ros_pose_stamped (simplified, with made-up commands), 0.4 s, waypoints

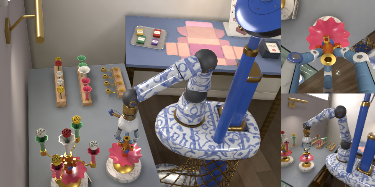R 387 219 220, 0 0 -100, -90 -44 0, 27, tips 0 -21 147, 19 11 146, -19 10 147. Base. Camera 499 1289 1489, -10 -73 -68, -99 5 10
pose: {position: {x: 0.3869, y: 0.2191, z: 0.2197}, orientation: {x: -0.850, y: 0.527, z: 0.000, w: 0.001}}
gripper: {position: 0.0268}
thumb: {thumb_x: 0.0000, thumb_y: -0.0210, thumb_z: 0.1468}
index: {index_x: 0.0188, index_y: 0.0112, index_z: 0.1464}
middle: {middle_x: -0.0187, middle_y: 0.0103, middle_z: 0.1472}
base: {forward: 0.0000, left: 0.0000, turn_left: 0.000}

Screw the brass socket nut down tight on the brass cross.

pose: {position: {x: 0.3866, y: 0.2183, z: 0.2195}, orientation: {x: -0.851, y: 0.525, z: -0.001, w: 0.000}}
gripper: {position: 0.0346}
thumb: {thumb_x: 0.0000, thumb_y: -0.0258, thumb_z: 0.1468}
index: {index_x: 0.0229, index_y: 0.0135, index_z: 0.1462}
middle: {middle_x: -0.0229, middle_y: 0.0126, middle_z: 0.1471}
base: {forward: -0.0001, left: -0.0002, turn_left: -0.001}
